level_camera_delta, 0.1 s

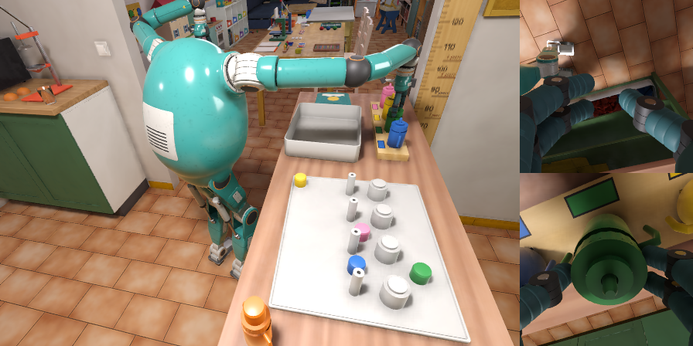R 520 526 1060, 2 100 1, 52 -2 85, 51, tips 0 -33 145, 12 34 147, -12 35 147. L -301 378 1509, -1 100 -1, 56 1 83, 19, tips 0 19 145, 12 -17 147, -12 -17 147. Base. Camera 1475, -4 61 79, 100 6 0

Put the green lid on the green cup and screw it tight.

R500500499500474500504t500497500i500503500m500503500 L500500500500500500499t500500500i500500500m500501500
